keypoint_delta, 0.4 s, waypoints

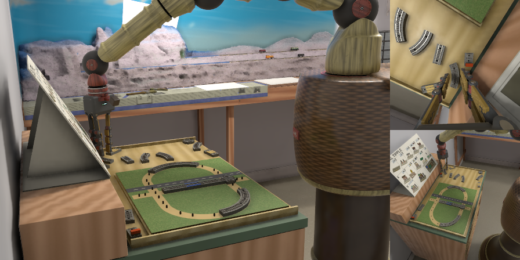R -314 410 1371, 1 100 0, -62 1 -79, 30. Base. Camera 468, -1 25 97, 100 3 0

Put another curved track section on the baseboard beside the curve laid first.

R494515504498500501497500502 B500500500
